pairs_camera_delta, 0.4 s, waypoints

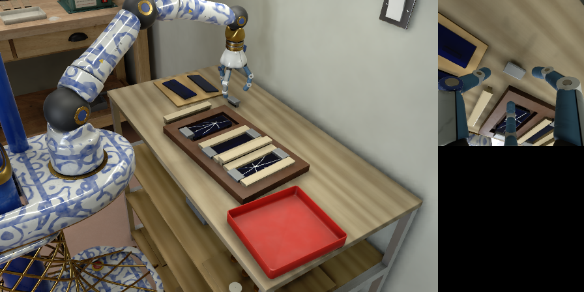R 46 -209 1430, -4 80 59, 60 50 -63, 84, tips 0 -47 146, 42 24 146, -47 26 148. Base. Camera 1592, 3 -80 -59

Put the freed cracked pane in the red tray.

position x=-54 y=+77 z=-127 rotation rx=-0.2 ry=-0.1 rz=+0.1 grip=-2 thumb thumb_x=+0 thumb_y=-2 thumb_z=+1 index index_x=+0 index_y=+0 index_z=+0 middle middle_x=+4 middle_y=-2 middle_z=-1
